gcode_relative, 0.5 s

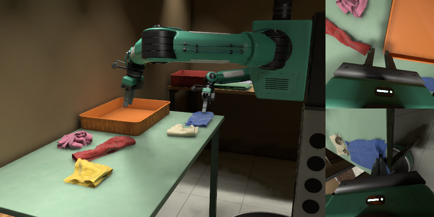R 427 -275 18, 0 63 -77, 9 -77 -63, 2. L 646 210 163, 27 0 -96, -1 -100 0, 30. Base. Camera 19 1396 489, 35 -90 -26, -93 -36 -1

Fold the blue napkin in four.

T1 G91 G1 X2.1 Y-23.7 Z-2.6 A13.6 B0.8 C-0.9 S3.4
T2 G91 G1 X0.1 Y-0.3 Z0.0
